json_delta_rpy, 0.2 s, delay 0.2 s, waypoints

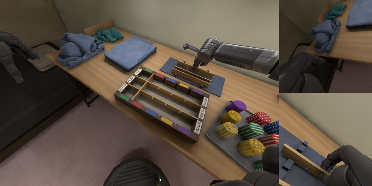R 608 -480 49, 7 -7 -100, 70 -71 10, 1, tips 15 40 124, 24 56 125, 7 56 125, -10 40 60, -21 39 54. L 497 284 237, 0 0 -100, -100 0 0, 96, tips 15 12 123, 21 -106 124, 4 -106 125, -13 -107 122, -28 -104 102. Base. Head -11 43. Camera 155 -17 466, 59 -14 -79, -19 -98 3

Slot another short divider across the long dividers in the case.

{"right": {"position": {"x": -7.3, "y": 16.5, "z": 73.1}, "rotation": {"roll": 0.1, "pitch": 0.4, "yaw": 5.0}, "grip": 0.00, "thumb": {"thumb_x": 0.8, "thumb_y": 13.9, "thumb_z": -5.1}, "index": {"index_x": -1.3, "index_y": -6.2, "index_z": -2.1}, "middle": {"middle_x": -1.3, "middle_y": -8.8, "middle_z": -4.3}, "ring": {"ring_x": 0.0, "ring_y": 0.9, "ring_z": -2.9}, "little": {"little_x": -0.3, "little_y": 1.0, "little_z": -2.8}}, "left": {"position": {"x": -0.4, "y": 0.6, "z": 0.1}, "rotation": {"roll": 0.0, "pitch": -0.1, "yaw": 0.0}}, "base": {"forward": -0.2, "left": 0.0, "turn_left": 0.0}}
